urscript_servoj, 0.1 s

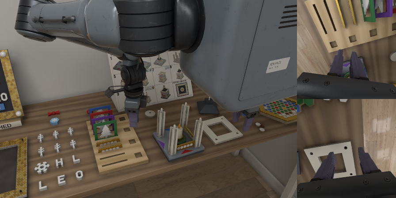R joints 66 60 -122 120 -45 -35 49, 240 -289 66, 0 0 -100, -100 1 0, 56. L joints 81 35 -117 117 -63 -20 48, 335 161 142, 0 0 -100, 86 -51 0, 20. Torso joints 670. Base. Camera -377 420 749, 76 -34 -55, -40 -92 2
servoj([1.1531, 1.0555, -2.1337, 2.0993, -0.7886, -0.6050, 0.8635]) # right
rq_move(104) # right
servoj([1.4169, 0.6093, -2.0500, 2.0351, -1.1039, -0.3540, 0.8334]) # left
rq_move(201) # left
set_torso([0.670])
set_base([0.000, 0.000, 0.0000])

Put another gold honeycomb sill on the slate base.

servoj([1.1533, 1.0550, -2.1337, 2.0991, -0.7894, -0.6053, 0.8644]) # right
rq_move(103) # right
servoj([1.3657, 0.7268, -2.0630, 1.9843, -1.0366, -0.3777, 0.8456]) # left
set_base([0.000, 0.000, -0.0002])
